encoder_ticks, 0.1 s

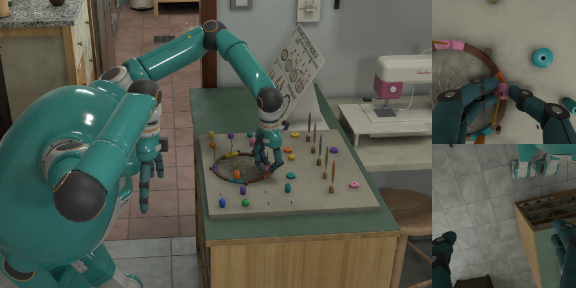R joints 123 98 -49 142 136 -102 -10, 262 -238 1055, 0 0 -100, 0 100 0, 126, tips 0 -75 146, 12 74 147, -12 74 147. L joints 136 59 -114 98 -71 71 13, 532 183 880, 1 12 -99, 72 -69 -7, 11, tips 0 13 145, 12 -15 146, -12 -14 147. Torso joints 391. Base. Camera 530 -1449 1826, -8 88 -47, 100 9 -1
3452,3164,1485,3659,3596,893,1938,126,0,-75,146,12,74,147,-12,74,147,3590,2723,753,3160,1236,2858,2201,11,0,13,145,12,-15,146,-12,-14,147,391,0,0,2048

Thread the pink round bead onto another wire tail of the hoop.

3452,3164,1485,3659,3596,893,1938,126,0,-75,146,12,74,147,-12,74,147,3587,2723,753,3162,1233,2854,2202,0,0,6,142,12,-10,144,-12,-6,144,391,0,0,2048
